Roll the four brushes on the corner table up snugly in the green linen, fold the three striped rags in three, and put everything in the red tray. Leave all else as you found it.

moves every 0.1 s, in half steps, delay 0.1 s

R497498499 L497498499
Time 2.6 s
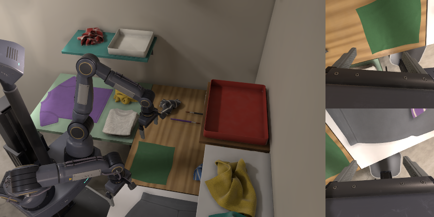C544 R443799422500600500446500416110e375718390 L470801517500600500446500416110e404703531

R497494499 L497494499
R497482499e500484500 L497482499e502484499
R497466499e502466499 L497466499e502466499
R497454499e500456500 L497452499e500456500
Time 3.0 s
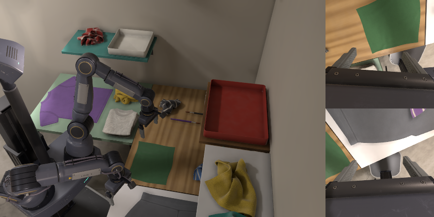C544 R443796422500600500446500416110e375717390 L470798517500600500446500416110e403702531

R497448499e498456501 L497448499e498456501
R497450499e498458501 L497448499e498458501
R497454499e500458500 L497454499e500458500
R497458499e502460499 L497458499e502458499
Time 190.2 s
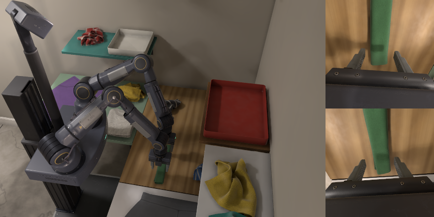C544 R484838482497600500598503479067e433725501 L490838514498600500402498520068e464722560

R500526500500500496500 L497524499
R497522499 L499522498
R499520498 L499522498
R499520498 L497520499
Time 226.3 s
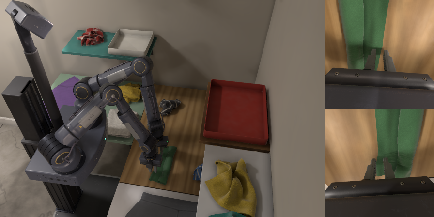C544 R475846484507600498598493479017e430723504 L483846515507600498402507520017e463721553

R497516499501500502500 L497514499501500502500
R499514498 L499512498
R500506500 L500508500
R497504499 L500504500
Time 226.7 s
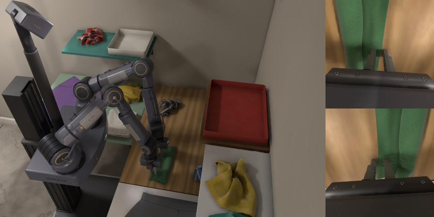C544 R475849484506600499598494479017e431725503 L483848514506600499402506521017e464723553

R497504499 L497504499
hold
hold
R497504499500500500496 L497502499500500500496
hold
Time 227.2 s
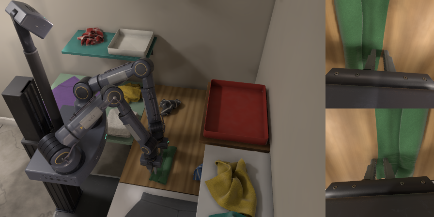C544 R475849484506600499598494479017e431725503 L483849515506600499402506521017e464723553

hold
L502502499500500500496
R499504498500500500497
L497502499500500500497
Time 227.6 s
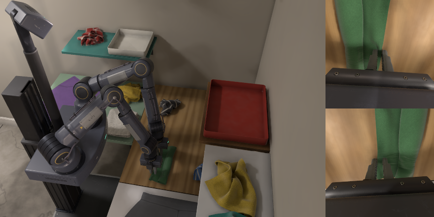C544 R475849484506600498598494479011e431725504 L483849515506600499402506521010e464723553

R499504498502500499497 L497502499
L497502499500500500497
R497504499500500500497
hold
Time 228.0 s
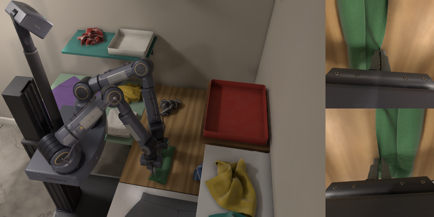C544 R475849484506600499598494479002e432725503 L483849514506600498402506521001e464723553

hold
hold
R498494497 L498494501
R501484497501500502500 L500484500501500502500
R505474497 L503474498
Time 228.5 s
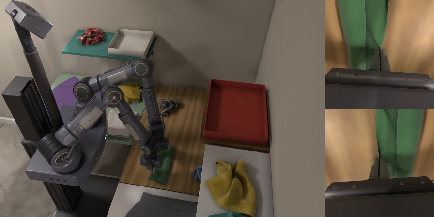C544 R475848484506600499598494479002e431725504 L483848514506600498402506521001e464723553

R507468496 L508468498
R513466494499500503500 L514464496501500502500
R517468494500500504500 L519466496502500503500
R524470493500500504500 L523472495500500504500
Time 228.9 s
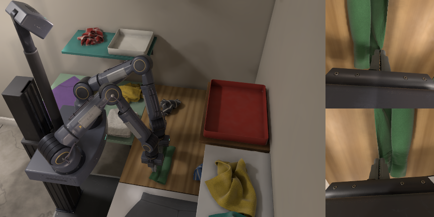C544 R477842483505600499598495479002e430722504 L485842514505600499402505521001e463720556

R525474492500500504500 L526474493500500504500
R524480493 L522480494502500503500
R516488495501500502500 L516488495502500503500
R511492495501500502500 L512492497
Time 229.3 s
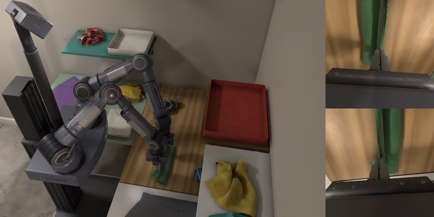C544 R483837482502600499598498479002e430722503 L490837513502600500402502521001e463720559

R513492494501500502500 L514490496
R511492495 L512492497501500502500
R511492495 L512492497
R510492497 L510492497
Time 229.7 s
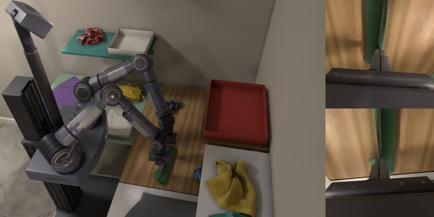C544 R486835482500600500598500479002e432723501 L494835512500600500402500521001e463721559

R509492495 L510492497
R507494496
L500498500
hold
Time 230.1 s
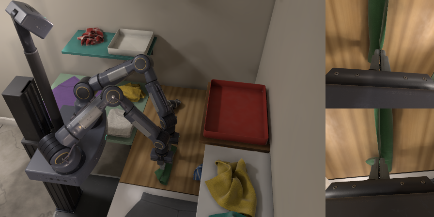C544 R488834481500600500598500479002e432723501 L496834512500600500402500521001e463722559

hold
hold
hold
hold
hold
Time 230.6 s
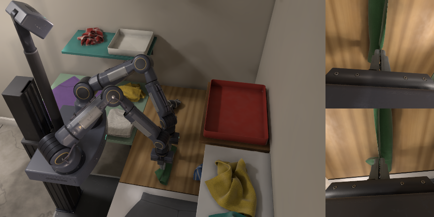C544 R488834481500600500598500479002e432723501 L496834512500600500402500521001e463722559

hold
hold
hold
hold
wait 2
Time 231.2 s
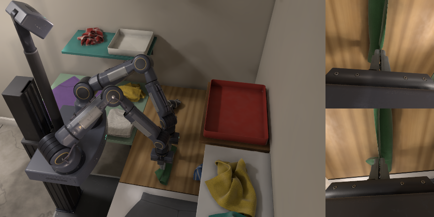C544 R488834481500600500598500479002e432723501 L496834512500600500402500521001e463722559

hold
hold
hold
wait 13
R511496495501500509500 L510494497501500506500
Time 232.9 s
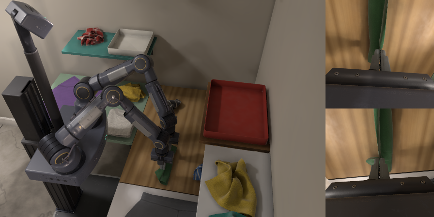C544 R488834481500600500598500479002e432723501 L496834512500600500402500521001e463722559

R525494494503500517500 L522492494504500514500
R534498491505500520500 L531498493505500520500
R533502489505500520500 L531502493505500523500
R530508491505500523500 L530508491505500523500
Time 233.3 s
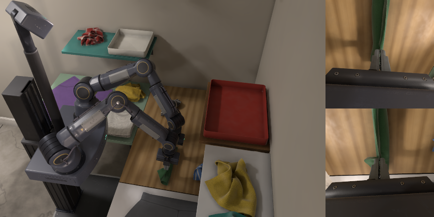C544 R494834480489599503597511479002e438728497 L501834511489599502403488520001e466727558

R530514491505500523500 L530514491506500522500
R528522492505500523500 L528522492506500522500
R524526493506500522500 L524524493505500520500
R514522496505500516500 L515522498503500517500
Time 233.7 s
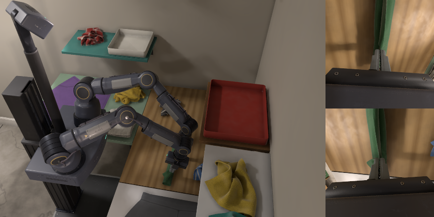C544 R500838479472596506594529480002e447741487 L507838509472596506406471520001e470741551

R507516496502500511500 L508516498503500512500
R503512498501500509500 L504512500502500508500
R503514498502500508500 L504512500502500508500
R502508499503500505500 L503508501
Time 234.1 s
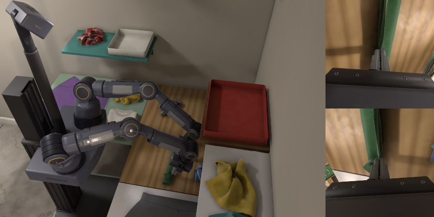C544 R502841478463593507591537481002e452753479 L509841509463593508409462519001e471753543

hold
hold
hold
hold
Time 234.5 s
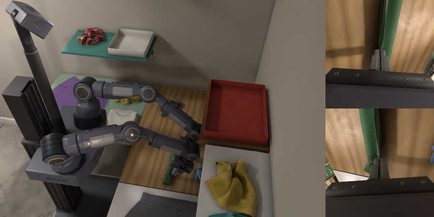C544 R503842478462592508590539481002e453756476 L510842509462592508410461519001e471756541

hold
L497498499
hold
hold
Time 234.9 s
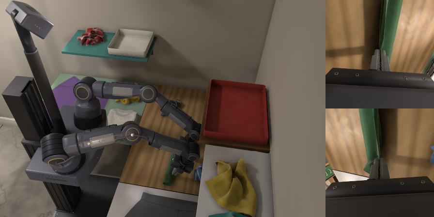C544 R503842478462592508590539481002e453756476 L510842509462592508410461519001e471756541

hold
hold
hold
hold
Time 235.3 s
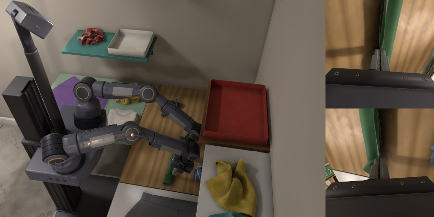C544 R503842478462592508590539481002e453756476 L510842509462592508410461519001e471756541

hold
hold
R501498497498490497500 L500498500501500497500
R505500497499482494500 L504500500499500494500
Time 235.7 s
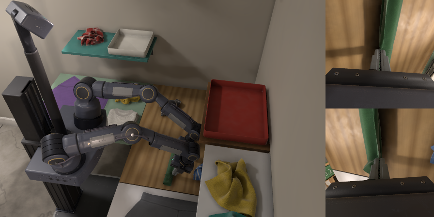C544 R503842478462592508590539482002e453756476 L510842509462592508410461519001e471756541

R506500499500478493500 L504500500498500492500
R505498497500476493500 L504500500499500491500
R505498497499476491500 L504498500499500491500
R505500497499476491500 L504500500498500492500
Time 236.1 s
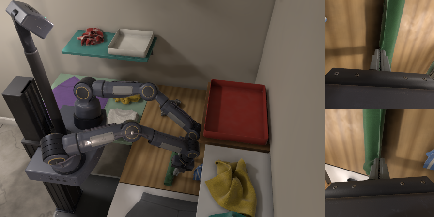C544 R505842478466594502594534497002e452756478 L511843508468594507408467519001e471754543

R505502497500472493500 L504502500498500492500
R505502497500468493500 L506502499499500491500
R505502497500468493500 L506502499499500491500
R505502497500468493500 L506504499498500489500
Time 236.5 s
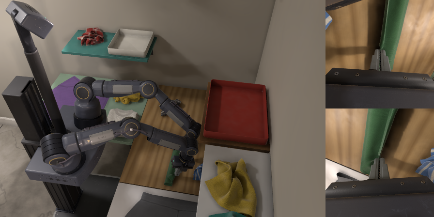C544 R506843477472596495594528518002e451755482 L513843508473596506406473520001e471752545

R507502496501468495500 L504504500498500489500
R504502495500470496500 L504502500499500491500
R502502496500480496500
L500500500
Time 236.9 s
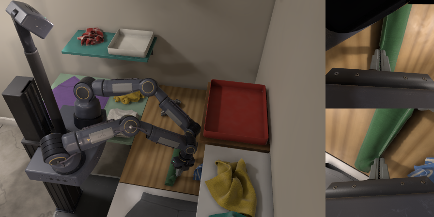C544 R508844477477597491589524538002e450754484 L514844508479598504404479520001e471749546

hold
hold
hold
R500500496501506497500 L502500499500500496500
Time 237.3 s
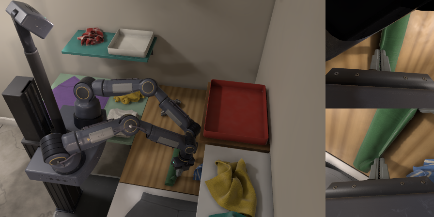C544 R508844477478597490589524540002e450753485 L515844508480598504404479520001e471749546

R504502495502512492500 L506504499499500491500
R507504496504516488500 L509504499498500489500
R507504496504516488500 L509504499498500489500
R507504496503516489500 L507504500499502491500
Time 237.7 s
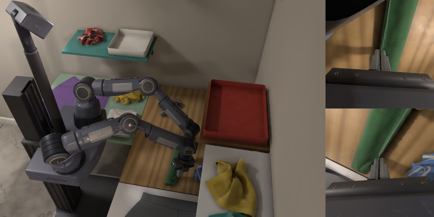C544 R510845477484599494593517533002e449751485 L516845507485599503403485520001e471748547

R505506497503518489500 L504504500499502491500
R505508497503520489500 L504506500499500491500
R502506496503520489500 L504506500499498491500
R501502497 L503502501499500494500
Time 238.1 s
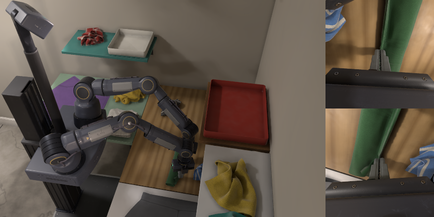C544 R512847476491600498597509521002e449749486 L518847507492600502403491521001e471747548

R499498498501504497500
hold
hold
R501498497500500500507 L500498500500500500507
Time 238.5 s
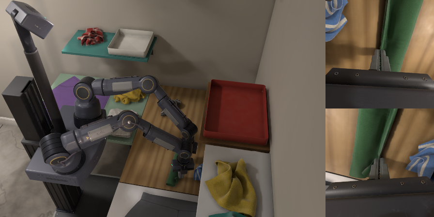C544 R512847476493600499598507517002e449748487 L518847507493600501402493521001e471746548

R503498498500500500514 L503498501500500500514
R503498498 L504498500
R502498496499500498518 L504496500502500499518
R502496496499502498500 L503496498
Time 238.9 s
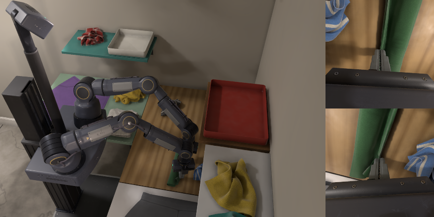C544 R513847476493600499598507517005e449749486 L519847507493600501402493521001e471747548

R502494499501504497511 L501494497501500497522
R502492499501504497500 L501494497
R500490500501506497506 L501492497499500498511
R500482500500510496500 L499482498498500497500
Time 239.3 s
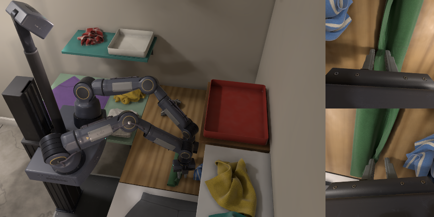C544 R514846475495600499599505515029e449748486 L520846507495600502402494521029e471746547

R498474501500516493505 L497470499499500494505
R498468501500518493500 L498466501499500491500
R496468498500518493508 L496468498498500492508e497474514
R486478497501516495500 L489476493499500494500e498484513
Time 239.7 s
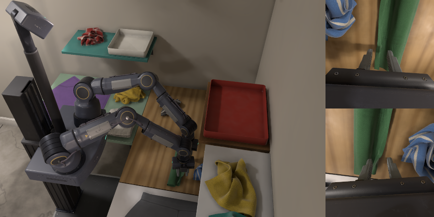C544 R514841476499600500600501503041e447743488 L520841507499600500402499521041e470741549

R476486496500516496507 L482484490500500496507e496482505
R471490494499514498500 L478490490
R473488493501514497508 L475490489498500497508
R471490492500514496500 L475490489
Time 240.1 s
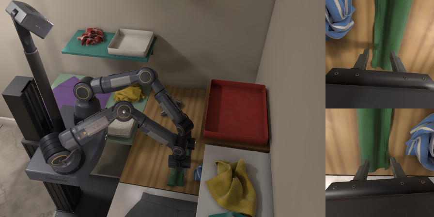C544 R509838475502600500600498492056e444737492 L517838505502600500402502521056e469736551

R473490493500514496507 L477488488500500496507
R473490493501514497500 L477490488
R473492493499512498500 L479490489501500497500
R482494494499508498500 L487494494499500498500
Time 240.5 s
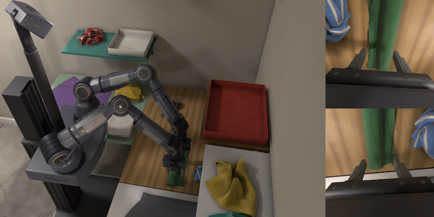C544 R504836473505600500598495481065e441732494 L512836503505600499402505521064e467731551

R492496498 L493496497
hold
hold
hold
R508504505500500500485 L505504504500500500485
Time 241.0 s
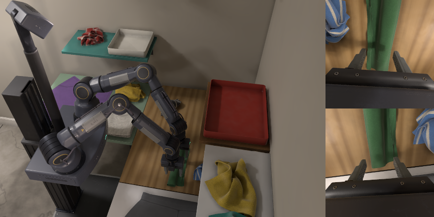C544 R502835473505600499598495479065e440730495 L511835502505600499402505521064e467730551

R518510510500500500470 L510510508501500502470
R522512513501500502500 L513512511
R523512514501500502460 L513512511501500502460
R522512513501500502460 L513512511501500502465
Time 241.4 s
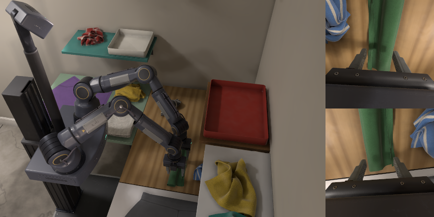C544 R506837475505600499598495479062e441734495 L513837503504600499402504521055e468732551

R521512511500500500466 L513512511500500500473
R517512508500500500500 L510512508
R510512505500500500489 L506512506500500500495
R509512504 L505512504
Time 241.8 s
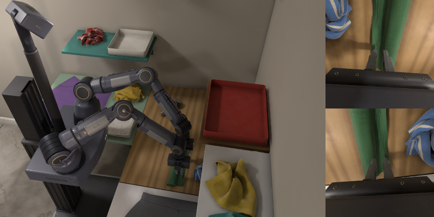C544 R510840477504600499598496479014e443739494 L516840506504600499402504521013e469736552

R509512504500500500494 L505512501500500500493
R509512504 L505512501
R508512502 L504512502
R505506501 L502506503
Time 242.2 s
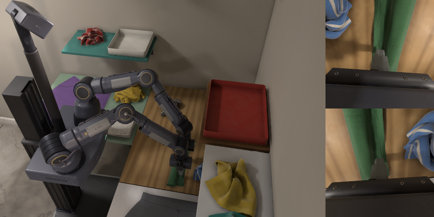C544 R513843478503600499598497479000e445744493 L518843506503600499402503521000e469739551

hold
hold
hold
R489502502499500494500 L493502500500500496500
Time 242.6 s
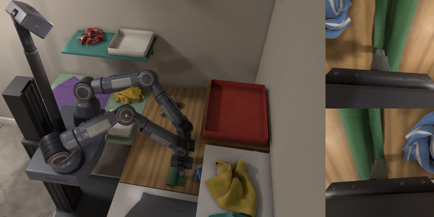C544 R513844479503600499598497479000e445745492 L518844507503600499402503521000e470740551

R481504504498500489500 L487504501499500491500
R486506504 L488506503
R496506500 L494508501498500497500
R499510498 L497512499
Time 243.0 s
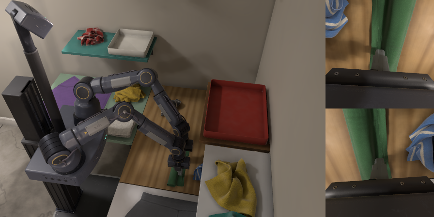C544 R511846479508600498597492479000e443743496 L516845507508600499402508521000e469737552

R499510498 L497510499
R499510498 L499508498
R501508497 L503508498
R502506499 L503506498
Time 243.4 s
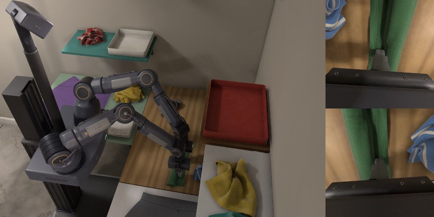C544 R512848479508600498597492479000e444745495 L517848507508600498402508521000e469739552

R502502499
R500502500 L497500499
R499502498 L497502499
hold
R499502498500500500510 L499502498502500499510
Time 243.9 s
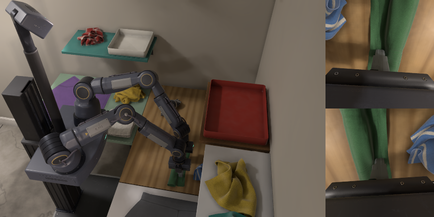C544 R512849479508600498597492479000e444746495 L517849507508600498402508521000e470740551

R501502497500500500507 L500502500502500499507
R501502497500500500508 L502502499500500500508
R501502497
R501502497500500500510 L500502500
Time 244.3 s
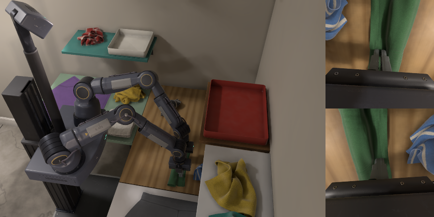C544 R513849479508600498597492479000e444746494 L518849507508600498403509521009e470740551

R501502497 L502502499
R501502497500500500504 L503502498500500500507
R501502497
R501502497500500500503 L502502499500500500503
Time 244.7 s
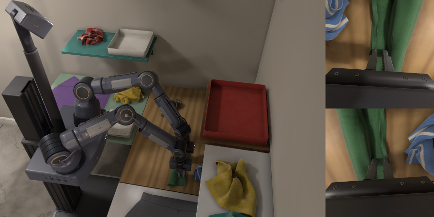C544 R513849479508600498598492479013e445747494 L518849507508600498402508521013e470741551

R503502498
R502502496500500500504 L502502499500500500504
R502502496 L503502498
R501502497499500498503 L502502499500500500503
